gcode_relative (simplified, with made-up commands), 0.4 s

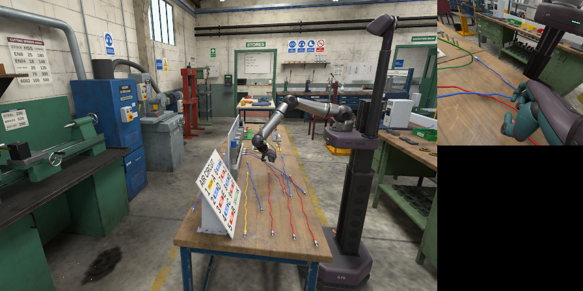R 530 69 87, 13 -38 -92, -94 -33 0, 14, tips 17 26 106, 17 68 108, 6 43 74, -10 40 66, -21 39 60. Base. Camera 596 1656 709, 17 -94 -31, -99 -17 -2

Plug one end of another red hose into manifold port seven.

G91 G1 X-8.3 Y24.8 Z-14.8 A0.2 B0.2 C-12.9 S14.4
